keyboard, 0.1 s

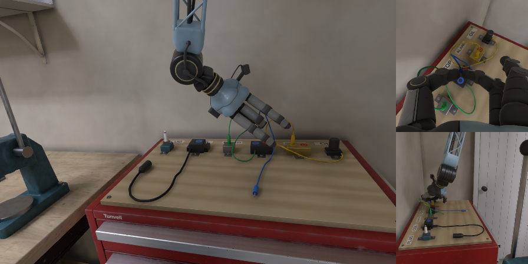R 163 218 676, 70 68 21, 27 2 -96, 3, tips 0 -16 159, 30 93 177, 0 10 162, -30 93 177. Camera 315, -3 33 95, 100 9 0

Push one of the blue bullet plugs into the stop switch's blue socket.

> a3 f5 s1 x3
